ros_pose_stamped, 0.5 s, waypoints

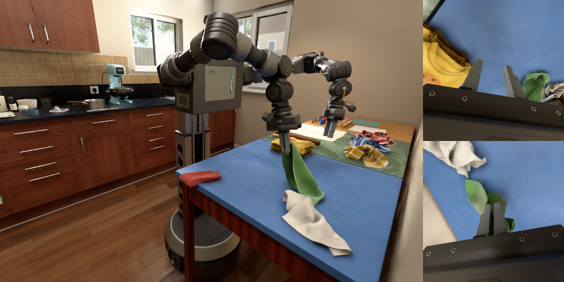R 575 -79 1005, 25 3 -97, -96 -13 -25, 4. L 599 261 1001, 2 -17 -99, 65 -75 14, 39. Base. Camera 905 -738 1266, -71 62 -33, 66 75 2
right_pose: {position: {x: 0.5748, y: -0.0790, z: 1.0047}, orientation: {x: -0.746, y: 0.654, z: -0.085, w: 0.094}}
right_gripper: {position: 0.0041}
left_pose: {position: {x: 0.5991, y: 0.2607, z: 1.0015}, orientation: {x: 0.935, y: 0.344, z: -0.020, w: 0.084}}
left_gripper: {position: 0.0389}
base: {forward: 0.0000, left: 0.0000, turn_left: 0.000}

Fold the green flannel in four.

right_pose: {position: {x: 0.5380, y: -0.0894, z: 1.0751}, orientation: {x: -0.746, y: 0.634, z: -0.132, w: 0.154}}
right_gripper: {position: 0.0000}
left_pose: {position: {x: 0.5991, y: 0.2607, z: 1.0014}, orientation: {x: 0.935, y: 0.344, z: -0.020, w: 0.083}}
